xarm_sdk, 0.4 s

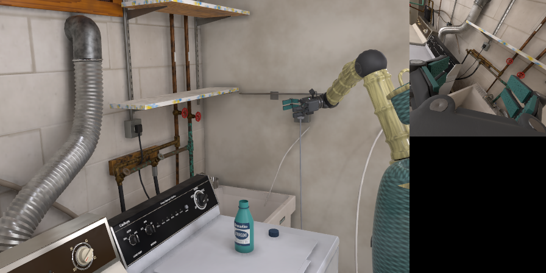R 681 -525 441, 75 64 -16, 66 -73 18, 112. Camera 33 1423 708, 49 -85 -19, -87 -50 -3
arm.set_servo_cartesian([680.7, -524.9, 440.7, 132.0, -76.3, 89.1])
arm.set_gripper_position(849)

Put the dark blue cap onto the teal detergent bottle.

arm.set_servo_cartesian([730.8, -448.0, 368.5, 166.1, -74.9, 60.1])
arm.set_gripper_position(850)
